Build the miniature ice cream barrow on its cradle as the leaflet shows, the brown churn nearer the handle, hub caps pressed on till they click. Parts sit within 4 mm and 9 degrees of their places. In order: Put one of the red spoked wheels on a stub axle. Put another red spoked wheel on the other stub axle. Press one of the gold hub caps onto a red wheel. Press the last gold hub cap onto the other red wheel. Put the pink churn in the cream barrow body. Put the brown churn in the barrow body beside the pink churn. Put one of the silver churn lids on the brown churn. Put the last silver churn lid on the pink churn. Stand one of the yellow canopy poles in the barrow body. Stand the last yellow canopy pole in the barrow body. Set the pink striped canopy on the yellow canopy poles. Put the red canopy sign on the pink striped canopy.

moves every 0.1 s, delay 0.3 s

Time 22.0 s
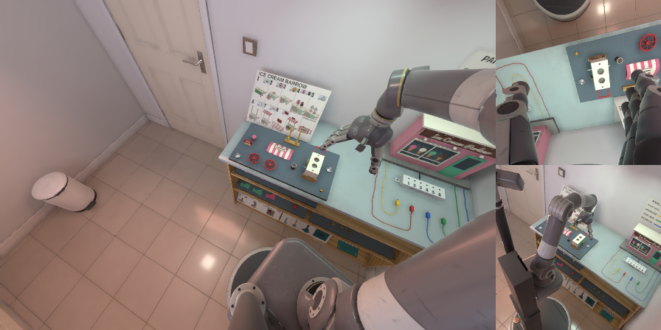C558 R592637345500600500427500568152t500408676i530590678m500590678r470590678e563525261 E542559

hold
B500500502
B500500507
B500500515
B500500523
B500500530
R499500500 B500500536
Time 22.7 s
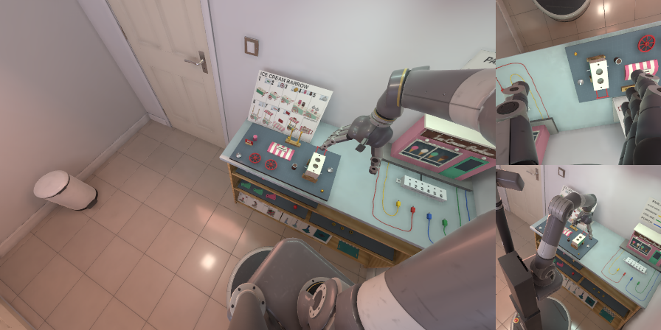C558 R592637345500600500427500568152t500408676i530590678m500590678r470590678e564525261 E542559

B500500542
B500500548
B500500554
R499500500 B500500560
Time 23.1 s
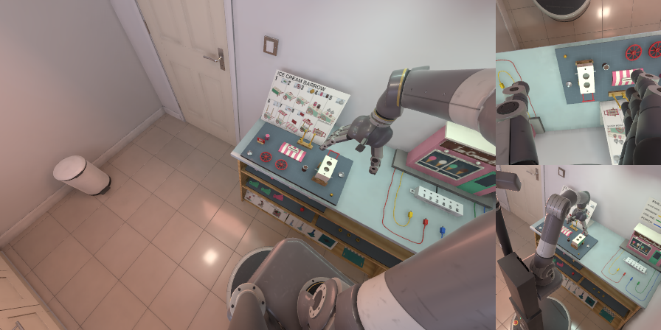C558 R592637345500600500427500568152t500408676i530590678m500590678r470590678e564525260 E542559

B500500565
B500500569
B500500573
R500499500 B500500575
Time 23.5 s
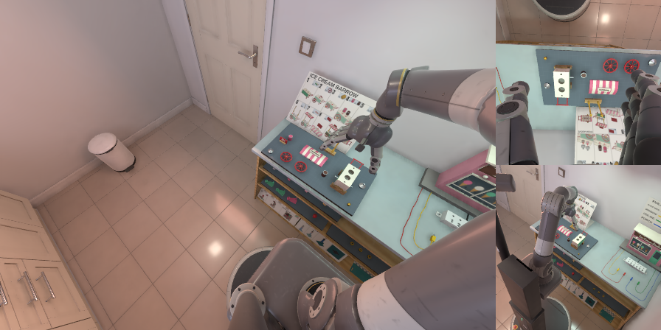C558 R591637345500600500427500568152t500408676i530590678m500590678r470590678e564525260 E542559

B500500578
B500500580
R499500500 B500500581
B500500582
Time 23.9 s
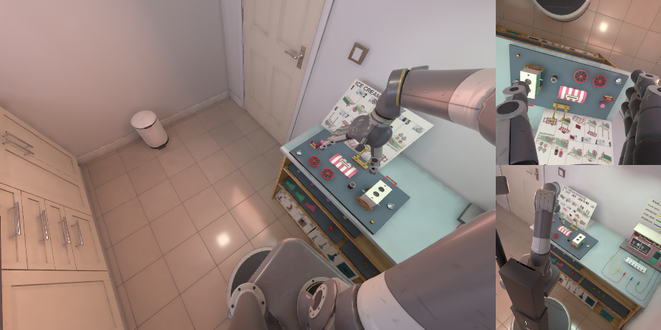C558 R591637345500600500427500568152t500408676i530590678m500590678r470590678e564525260 E542559

B500500582
B500500581
B500500580
B500500578
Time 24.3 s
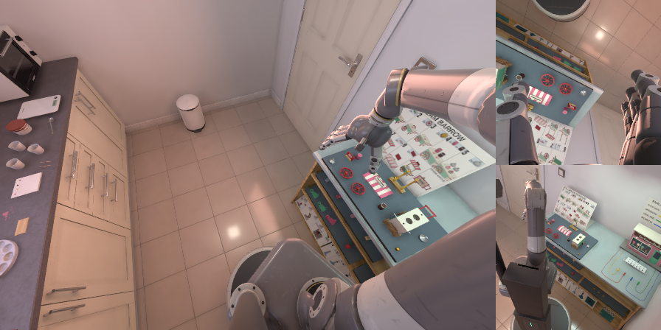C558 R591637345500600500427500568152t500408676i530590678m500590678r470590678e565525260 E542559

B500500575
B500500572
B500500569
R501500500 B500500564
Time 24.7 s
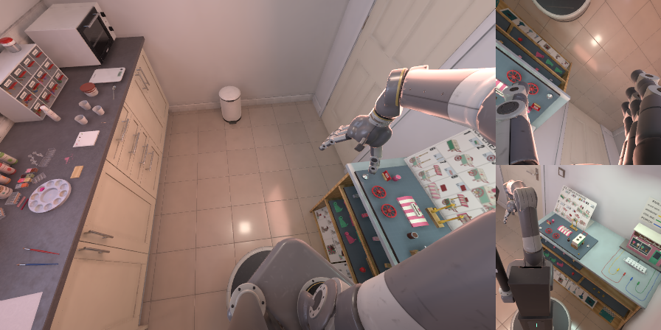C558 R591637345500600500427500568152t500408676i530590678m500590678r470590678e564525260 E542559

B500500559
B500500553
B500500548
B500500541
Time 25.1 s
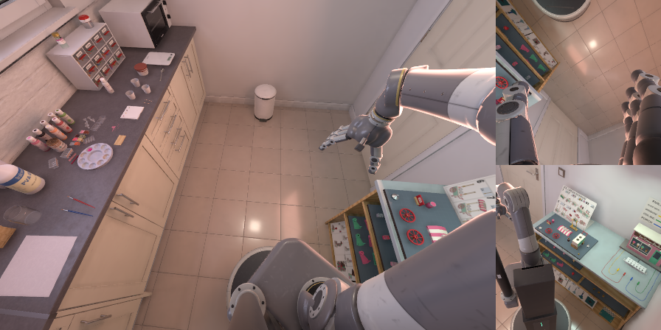C558 R591637346500600500427500568152t500408676i530590678m500590678r470590678e564525260 E542559

R501500499 B500500535
B500500528
B500500521
B500500514
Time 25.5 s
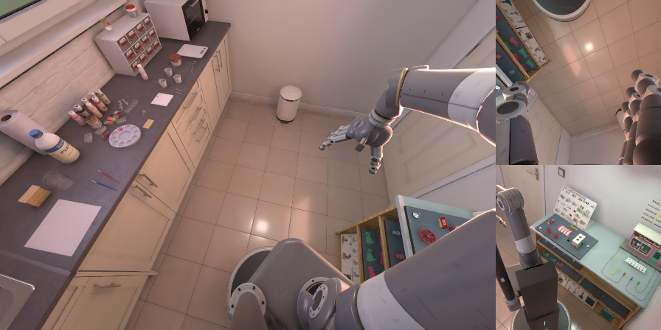C558 R591637346500600500427500568152t500408676i530590678m500590678r470590678e564525261 E542559

R501500500
B505500501
B517500500
B531500500
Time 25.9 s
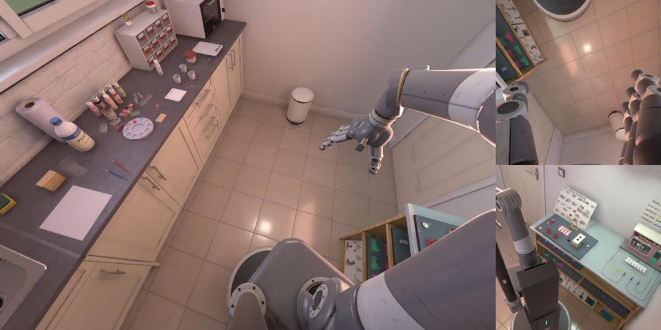C558 R592637345500600500427500568152t500408676i530590678m500590678r470590678e564525261 E542559

B543500499
B552500499
B556500500
B557500500
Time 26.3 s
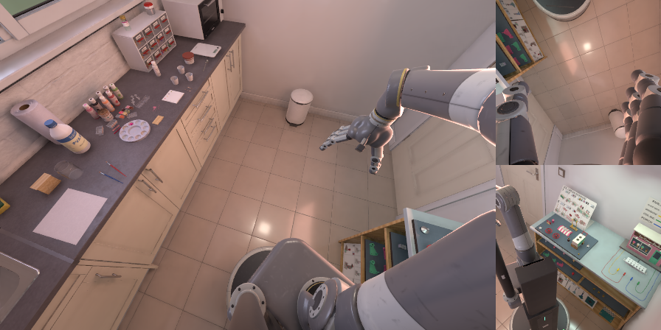C558 R592637345500600500427500568152t500408676i530590678m500590678r470590678e562525259 E542559

B553500500
R500499499 B545500500
B533500500
B520500500
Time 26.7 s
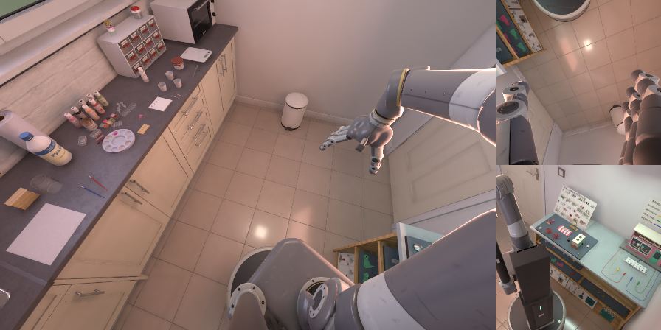C558 R592638345500600500427500568152t500408676i530590678m500590678r470590678e561525258 E542559

B507500499
B500500493
B499500483
B500500472
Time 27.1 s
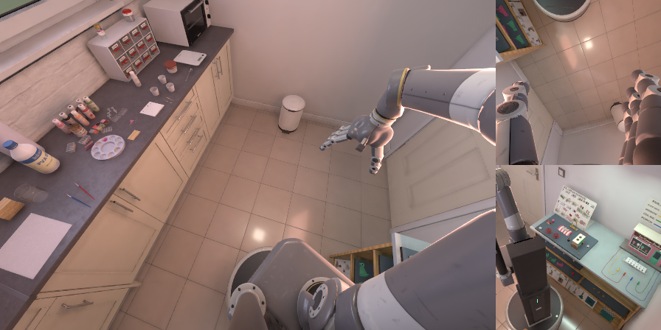C558 R592638345500600500427500568152t500408676i530590678m500590678r470590678e563525260 E542559

B500500462
R501500500 B500500454
B500500446
R501500499 B500500439
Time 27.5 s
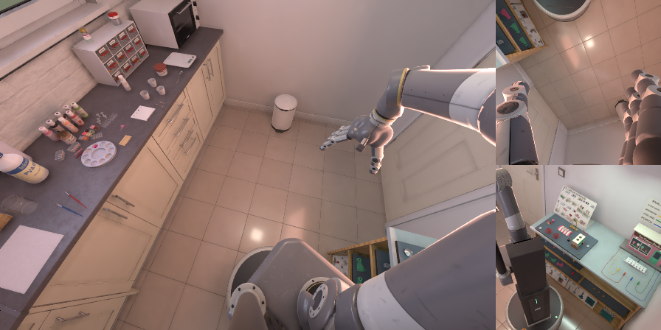C558 R592637345500600500427500568152t500408676i530590678m500590678r470590678e563525261 E542559

B500500433
R501500499 B500500429
B500500425
B500500423
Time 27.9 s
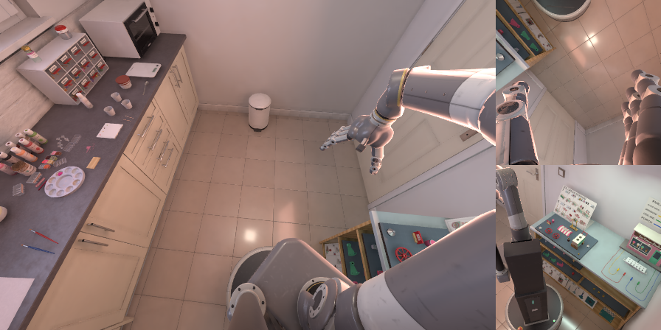C558 R592637345500600500427500568152t500408676i530590678m500590678r470590678e562525261 E542559

B500500422
B500500422
B500500423
B500500427
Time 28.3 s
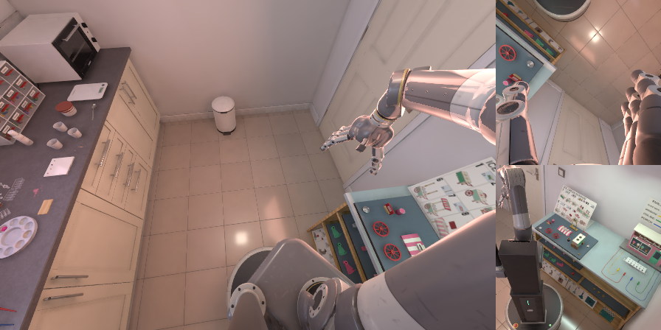C558 R592637345500600500427500568152t500408676i530590678m500590678r470590678e562525261 E542559

B500500432
B500500437
B500500443
B500500451
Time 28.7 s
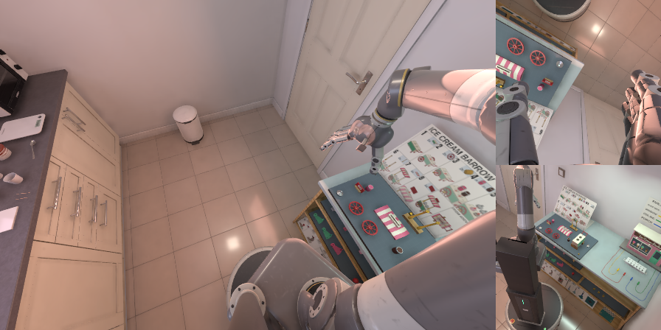C558 R592637345500600500427500568152t500408676i530590678m500590678r470590678e562525261 E542559

B500500460
R499500500 B500500469
B500500479
R499500501 B500500489
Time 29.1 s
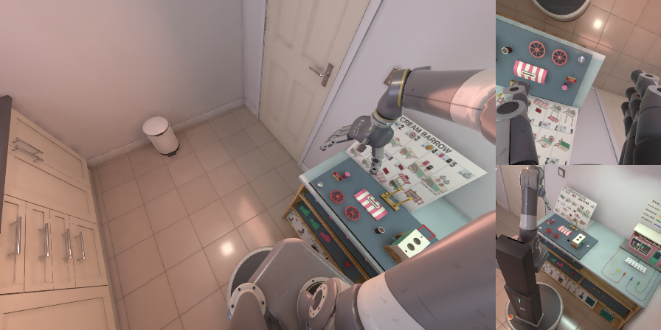C558 R592637345500600500427500568152t500408676i530590678m500590678r470590678e563525261 E542559

hold
hold
R499499500
hold
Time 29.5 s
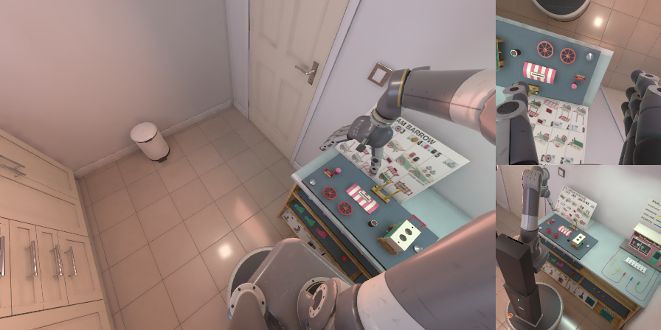C558 R592637345500600500427500568152t500408676i530590678m500590678r470590678e563525261 E542559

R500500500
hold
hold
hold
E493499
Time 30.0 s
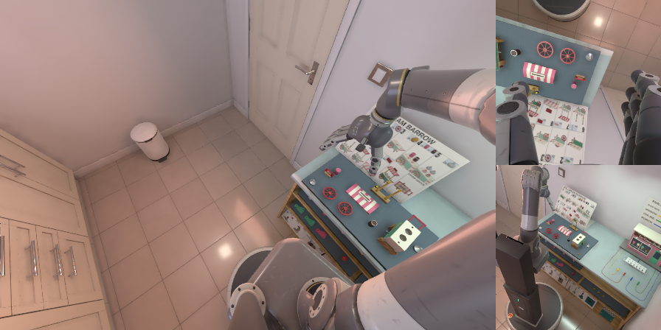C558 R592637345500600500427500568152t500408676i530590678m500590678r470590678e563525261 E542559

E472497
E441493
E408489
E381486
E364484
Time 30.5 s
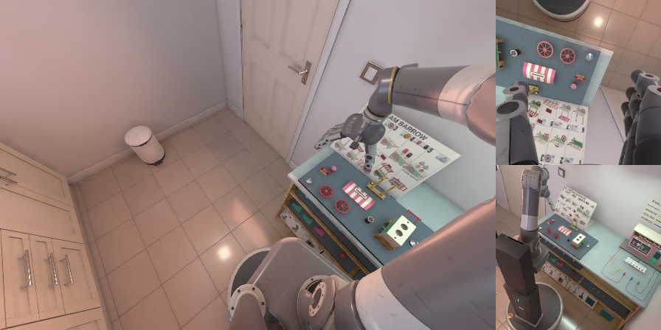C558 R584637351500600500422500563152t500408676i530590678m500590678r470590678e562526265 E538559

E359483
E367484
E386487
E416490
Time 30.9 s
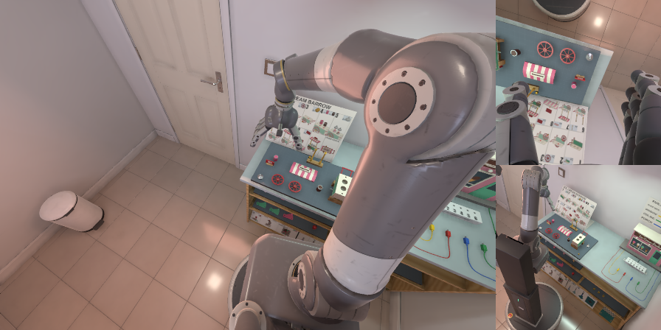C554 R516638378500600500401500516152t500408676i530590678m500590678r470590678e539526292 E509555

E451494
hold
hold
hold
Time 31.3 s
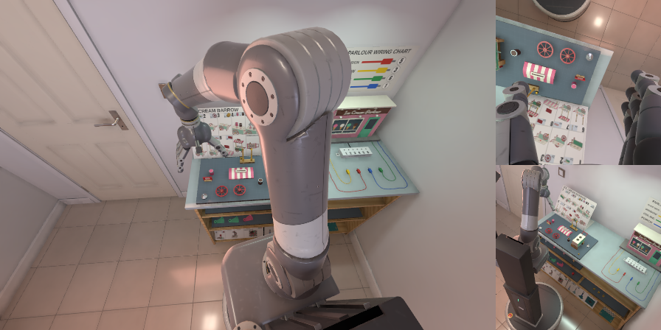C551 R448639370500600500405500469152t500408676i530590678m500590678r470590678e508527304 E481552

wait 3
Rr500501500
Ri500507497r500507497
Ri500517491r500517491
Ri500523487r500522487
Ri500522486r500517490
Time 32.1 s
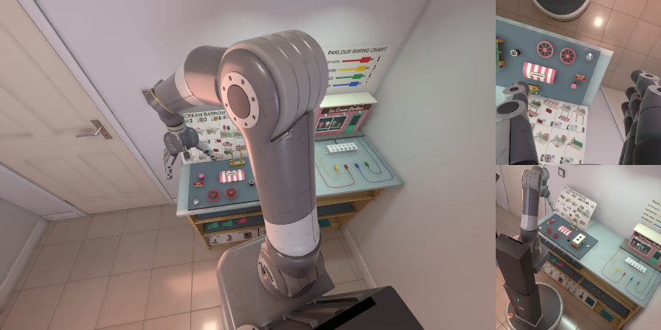C551 R442639368500600500406500465152t500408676i530590678m500590678r470591678e505527304 E479552

Ri500516489r500516489
Ri500511492r500511492
Ri500507494r500510492
hold
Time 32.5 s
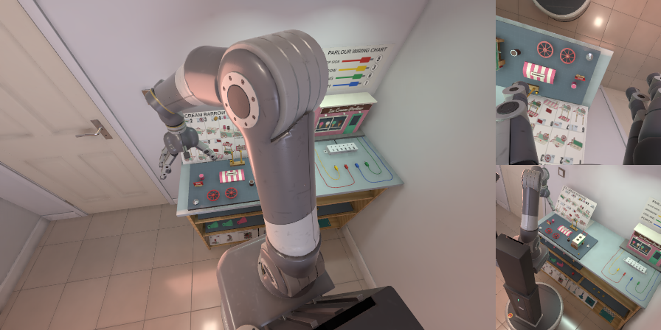C551 R442639368500600500406500465152t500407676i530612666m500590678r470611667e505527304 E479552

R500502500501501500500t500505500m500495500
R501509500502506501500t500512500m500488500
R503517500505511502500t500511500m500489500
R504524501508518502500t500510499m500490499
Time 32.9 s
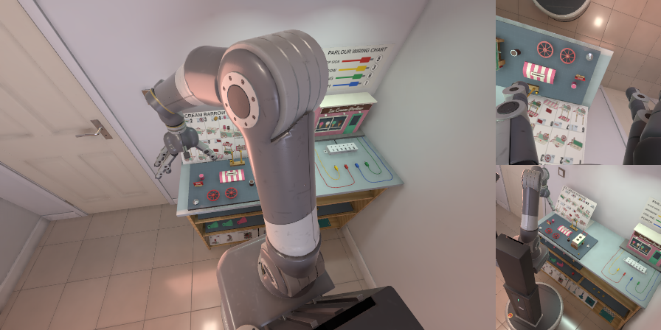C551 R442639368500600500406500465152t500407676i530623658m500590678r470624658e505527304 E479552

R504528501510523502500t500508499m500490499
R503528500511525502500t500507500m500489500
R502525500511526501500t500507500m500488500
R502523500510526500500t500507500m500488500
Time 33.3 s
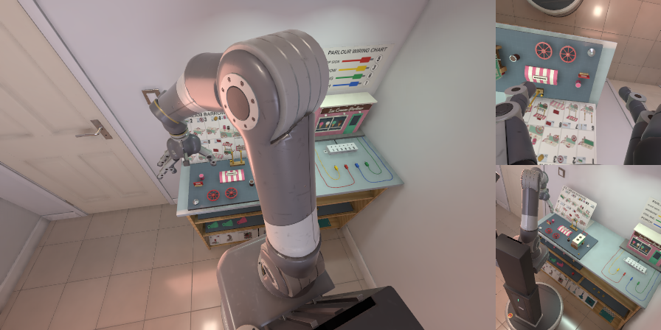C551 R443646368499600507402500481134t500420676i530624657m500577678r470625657e504527303 E479552

R502523500510526498500t500507500m500488500
R502524501509527497500t500508499m500488500
R501525501508529497500t500508499m500495500
R502525502507531496500t500509500m500495500
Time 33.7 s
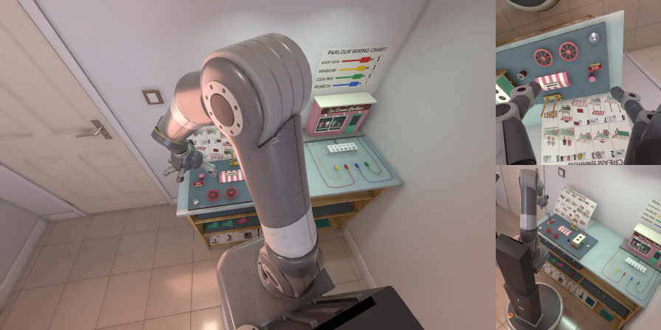C551 R444658369504597522402499521111t500428676i530624657m500562678r470625657e499528303 E479552

R502526502506532496500t500509500m500496500
R501527502505531496500t500510500
R502527503504531496500t500510500
R503527503503532496500t500502500i500499501m500492499r500498501
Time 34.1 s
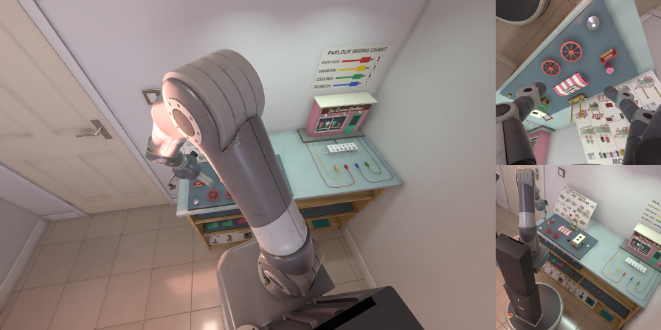C551 R445669369520594528421499562092t500437676i530624657m500553678r470625657e486534306 E479552

R503529504501532498500t500501500i500501500m500499500r500499500
R503531504500531499500t500504500i500500501m500496500
R504533504500529500500t500503500i500501500m500503501r500502499
R504533504500525501500r500501500
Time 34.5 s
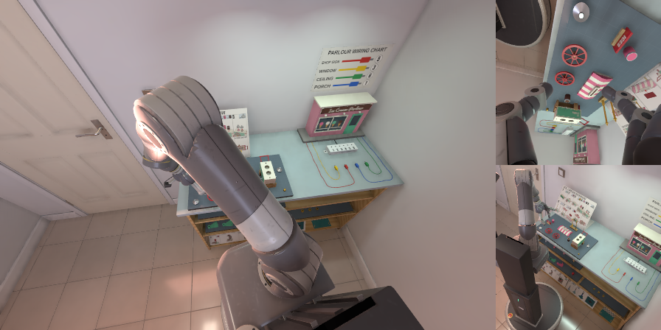C551 R447681370538591518461498592078t500447676i530624657m500548678r470624657e470546312 E479552

R503527503500516501500m500503500
R502519501500507501500
R501509500500503501500
R500502500
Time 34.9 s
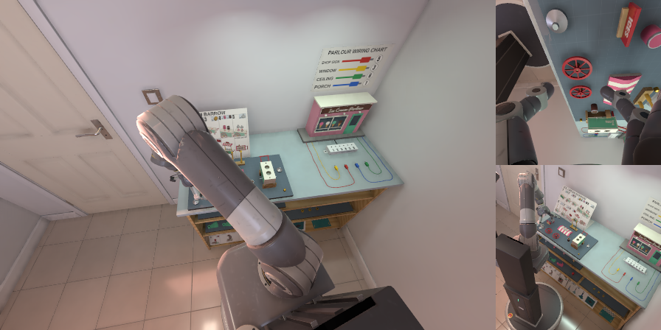C551 R448695372543590500505498600075t500449676i530625657m500547678r470625656e462559323 E479552

hold
hold
R500505499
R500511499
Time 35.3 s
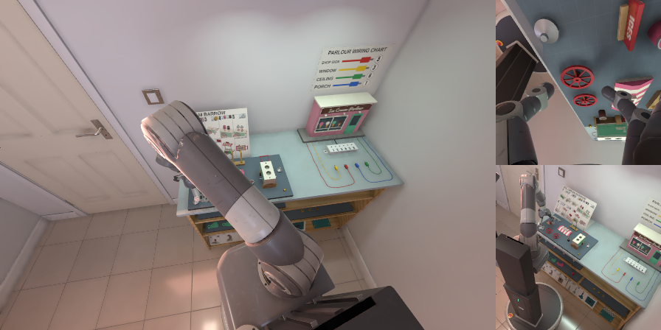C551 R449700372542590496512498599077t500449676i530625656m500549678r470625657e461563326 E479552

R500516500500499500500
R500518500
R500515499
R500510500
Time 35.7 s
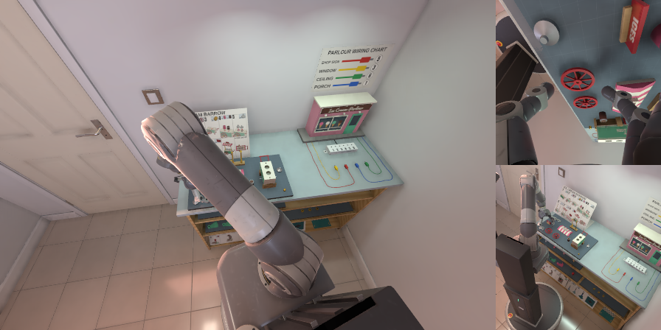C551 R449703372542591496512498599077t500449676i530625656m500549678r470625657e460564326 E479552

R500505500
hold
hold
hold
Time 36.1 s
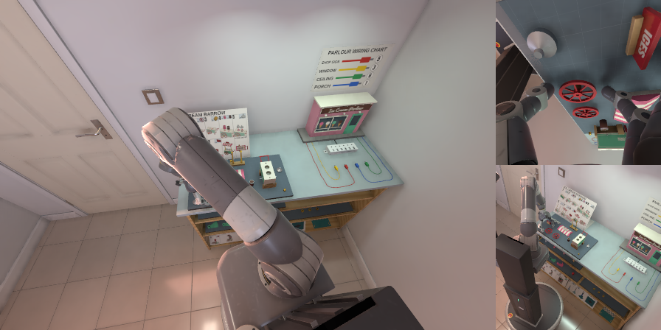C551 R449709372542591497511498599077t500449676i530625656m500549678r470625657e458568328 E479552

Rt500508500m500492500
Rt500512500m500488500
Rt500512500m500488500
Rt500502500i500499501m500498500
Rt500504499i500495504m500494499r500496503
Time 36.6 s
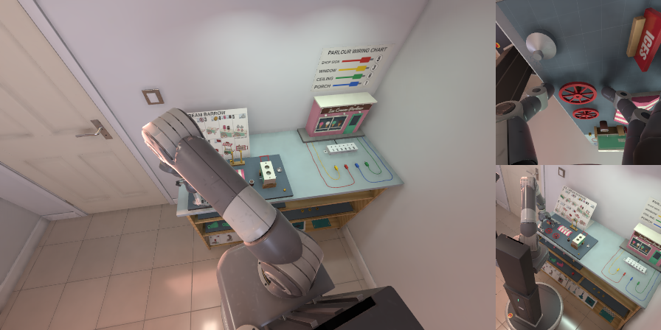C551 R449710372542591497511498599074t500450676i530625656m500547678r470625657e458568328 E479552

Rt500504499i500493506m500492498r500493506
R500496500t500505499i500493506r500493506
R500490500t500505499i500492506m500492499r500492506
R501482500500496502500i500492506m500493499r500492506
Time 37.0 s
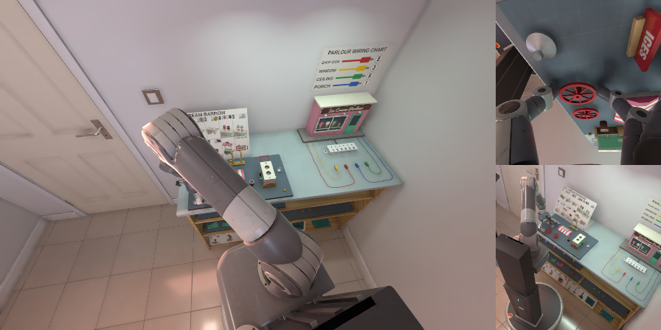C551 R449710372542591497511498599058t500458676i530624658m500539678r470623658e458568328 E479552

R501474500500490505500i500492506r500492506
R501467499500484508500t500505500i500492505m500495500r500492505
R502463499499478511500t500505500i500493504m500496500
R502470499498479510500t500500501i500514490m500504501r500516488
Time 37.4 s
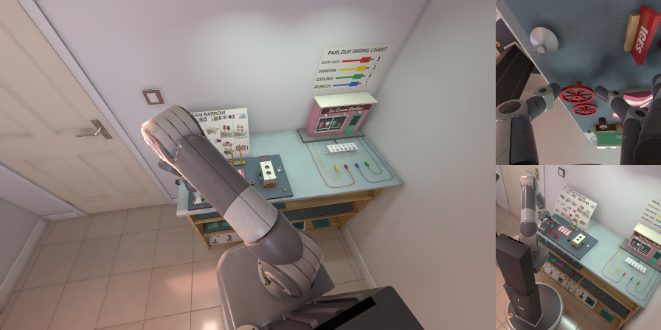C551 R449705372541591498509498600049t500461675i530614665m500533677r470614666e460565326 E479552

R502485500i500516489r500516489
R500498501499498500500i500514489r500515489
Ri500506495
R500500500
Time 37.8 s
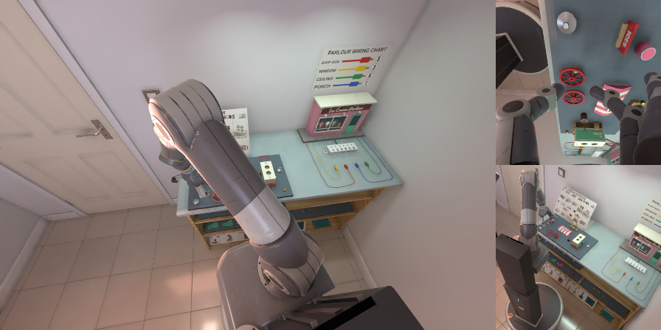C551 R449691372527596507480498598041t500466675i530610668m500529677r470610668e473548321 E479552

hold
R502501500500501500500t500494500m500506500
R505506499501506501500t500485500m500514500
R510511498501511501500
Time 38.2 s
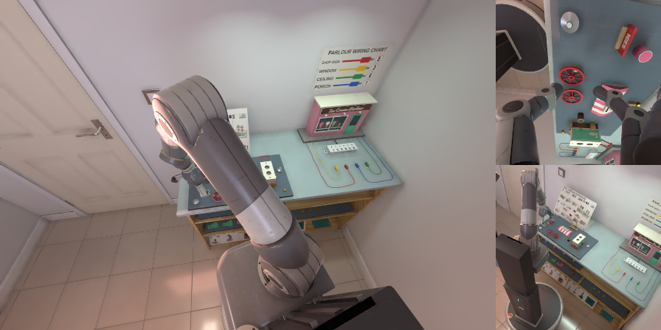C551 R449690372526596507478499598047t500464676i530624657m500534678r470624657e474548321 E479552

R514515498501517501500
R514517498502518501500t500496500
R510517499501512501500
R505513499501506501500
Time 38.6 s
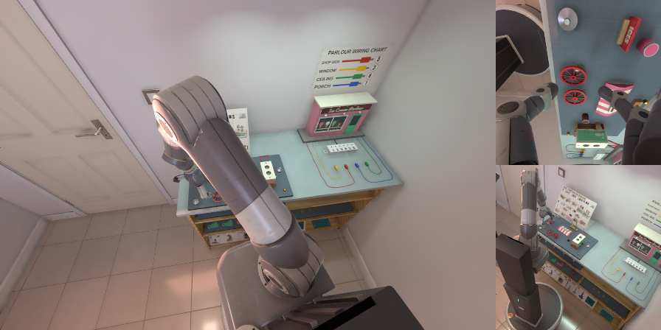C551 R451693371526596505487498599068t500453676i530625657m500545678r470625657e473549322 E479552

R502507500
hold
hold
R500504500
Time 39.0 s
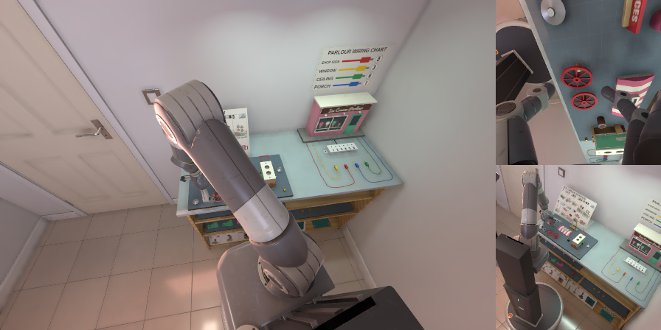C551 R456700371526597502506496600075t500450676i530625657m500548678r470625657e471552324 E479552

R500511500
R499516500
R499518500
R500515500
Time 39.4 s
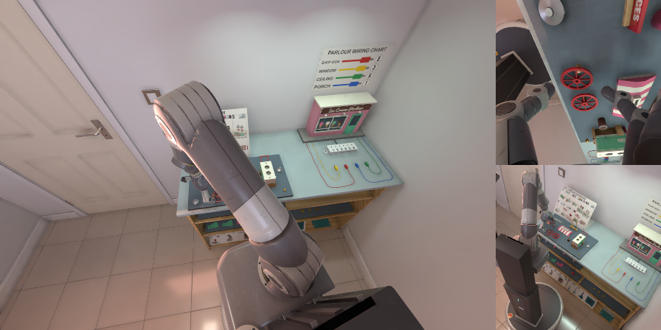C551 R456701371526597502507496600075t500450676i530625657m500548678r470625657e471553325 E479552

R501511500
R501505500
hold
hold
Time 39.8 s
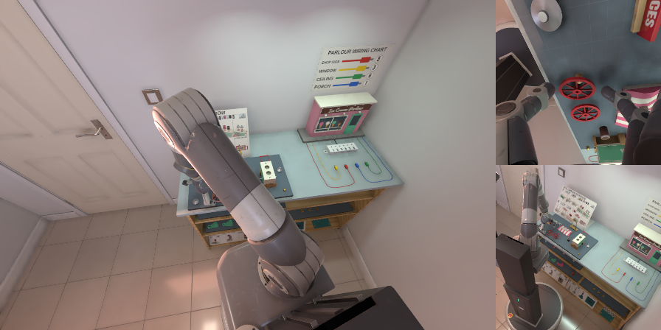C551 R456709370526597502507496600075t500450676i530625657m500548678r470625657e468557327 E479552

Rt500504500m500496500
Rt500512500m500488500
Rt500512500
R500500500t500501500m500499500
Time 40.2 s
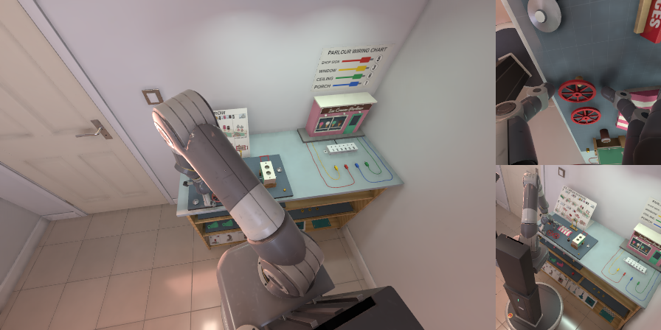C551 R456710371526597502506496600075t500450676i530625657m500548678r470625657e467558328 E479552

R500500502500500500500t500502499i500498502m500500499r500496503
R500500502t500503499i500493506m500499499r500493506
Ri500492507r500493506
Ri500492507m500498500r500492506
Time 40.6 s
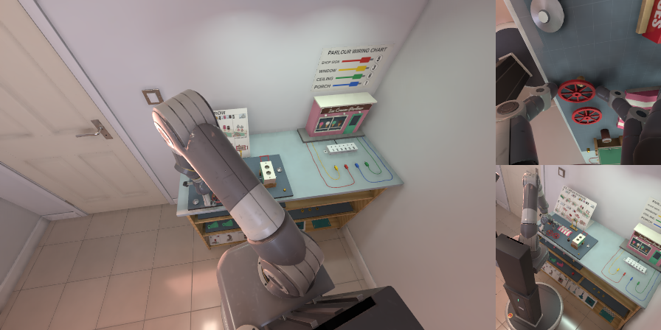C551 R456710370526597502506496600062t500454676i530625657m500539678r470625657e467558328 E479552

Ri500493505r500492506
Ri500495504r500492506
Ri500495503r500492505
Ri500495503r500493504
